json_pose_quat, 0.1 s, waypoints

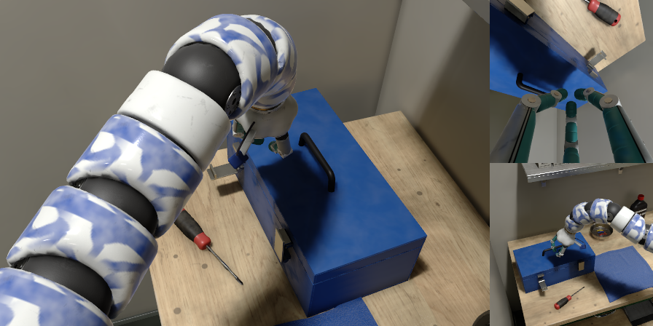R 690 375 238, 18 35 -92, -31 91 29, 13, tips 0 -15 147, 12 7 147, -12 7 147. Camera 475 -207 841, 20 65 -73, 96 -29 0
{"arm": {"position": [0.690, 0.375, 0.238], "rotation": [0.116, -0.138, 0.970, 0.165], "gripper": 0.013, "thumb": [0.000, -0.015, 0.147], "index": [0.012, 0.007, 0.147], "middle": [-0.012, 0.007, 0.147]}}

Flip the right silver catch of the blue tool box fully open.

{"arm": {"position": [0.691, 0.366, 0.232], "rotation": [0.131, -0.144, 0.969, 0.152], "gripper": 0.015, "thumb": [0.000, -0.016, 0.147], "index": [0.013, 0.007, 0.147], "middle": [-0.013, 0.007, 0.147]}}
